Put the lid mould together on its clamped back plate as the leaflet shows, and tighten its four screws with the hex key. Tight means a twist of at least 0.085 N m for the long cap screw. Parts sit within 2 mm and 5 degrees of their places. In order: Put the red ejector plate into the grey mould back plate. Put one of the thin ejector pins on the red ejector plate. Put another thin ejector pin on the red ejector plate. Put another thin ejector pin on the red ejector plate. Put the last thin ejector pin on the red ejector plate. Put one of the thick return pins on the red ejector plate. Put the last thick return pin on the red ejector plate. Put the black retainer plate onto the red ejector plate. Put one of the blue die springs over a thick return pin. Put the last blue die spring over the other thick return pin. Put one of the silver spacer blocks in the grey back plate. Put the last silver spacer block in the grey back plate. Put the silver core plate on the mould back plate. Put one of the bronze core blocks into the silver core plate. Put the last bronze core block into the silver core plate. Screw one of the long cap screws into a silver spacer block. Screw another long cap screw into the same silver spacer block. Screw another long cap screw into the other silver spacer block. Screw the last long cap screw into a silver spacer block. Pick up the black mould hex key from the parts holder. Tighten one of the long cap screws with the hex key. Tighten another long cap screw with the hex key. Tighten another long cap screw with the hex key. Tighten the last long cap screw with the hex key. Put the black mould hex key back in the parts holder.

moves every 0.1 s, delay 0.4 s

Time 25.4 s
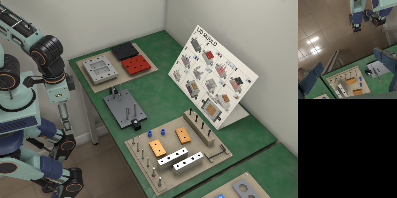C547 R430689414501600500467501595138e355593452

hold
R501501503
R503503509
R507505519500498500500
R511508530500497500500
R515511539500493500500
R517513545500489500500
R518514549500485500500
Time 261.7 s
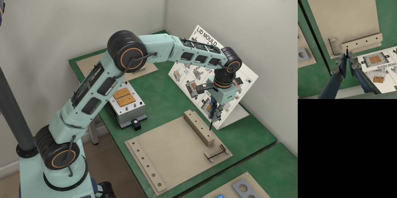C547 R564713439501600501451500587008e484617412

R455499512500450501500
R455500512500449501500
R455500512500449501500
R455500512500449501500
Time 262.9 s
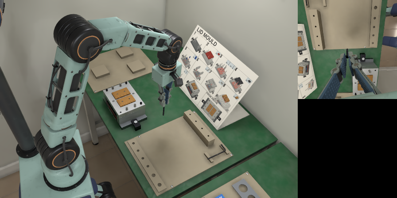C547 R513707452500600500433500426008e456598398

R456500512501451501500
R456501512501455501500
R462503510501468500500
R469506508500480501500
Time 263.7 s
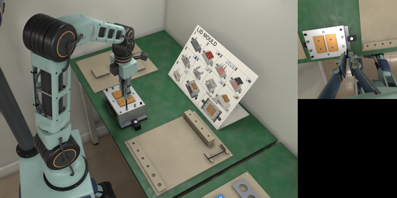C547 R475708462501600500564500423008e443594393

hold
R500501500
hold
hold
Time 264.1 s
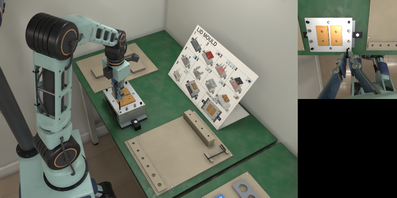C547 R469713464500600500570500429008e444594395

hold
R500500499
R501500497
R502500495
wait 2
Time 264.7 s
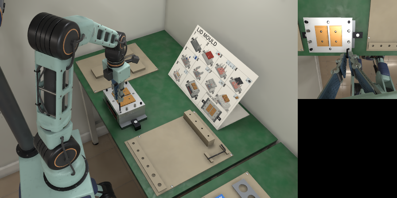C547 R469715464500600500570500429008e445594396

R500503500
R500505500
R500505500
R500505500
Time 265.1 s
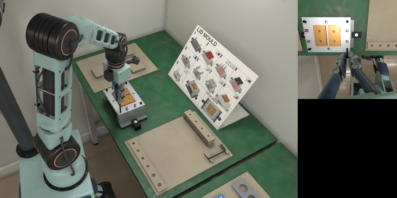C547 R470715462500600500570500429008e444594395

R500505500
R500505500
R500506500
R500506500
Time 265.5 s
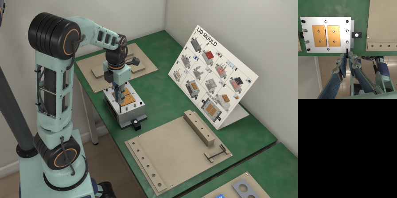C547 R470716462500600500570500429008e445594396

R500505499
R500505500
R500505500
R500505500
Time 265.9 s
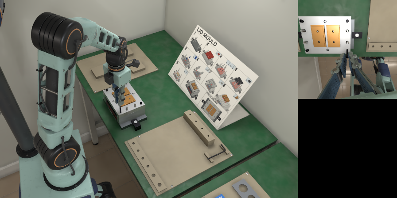C547 R470719462500600500570500429008e446595397

R500505500
R500505500
R500505500
R500505500
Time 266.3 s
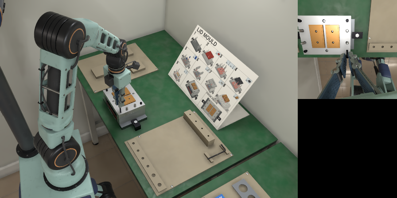C547 R470721462500600500570500429008e447595398

R500506500e499501504
R500506500e499501504
R500505500e501501503
R500505500e502500503
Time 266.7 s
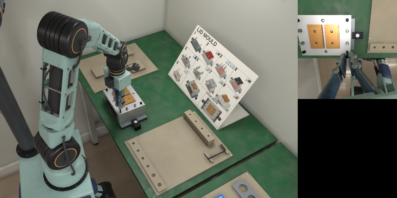C547 R470724462500600500570500429008e449596399

R500505500
R500505500
R500505500
R500505500
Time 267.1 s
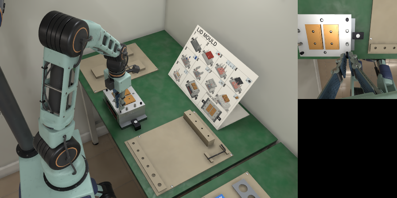C547 R470726462500600500570500429008e449596401

R500505500
R500505500
R500505500
R500505500
